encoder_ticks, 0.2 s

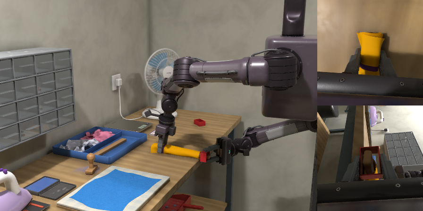R joints -29 8 2 99 -57 18 78, 357 -39 834, 56 83 0, 0 0 100, 38. L joints 87 -3 -112 60 -65 -1 -25, 560 -39 836, 17 0 -99, -1 -100 0, 33. Torso joints 740. Base. Camera -15 1361 1405, 38 -90 -24, -92 -38 -1
1714,2139,2070,3180,1397,2252,2931,38,3034,2014,769,2735,1313,2033,1765,33,740,0,0,2048

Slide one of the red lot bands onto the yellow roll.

1714,2139,2070,3180,1397,2252,2931,35,3034,2022,772,2755,1312,2024,1774,31,740,0,0,2048
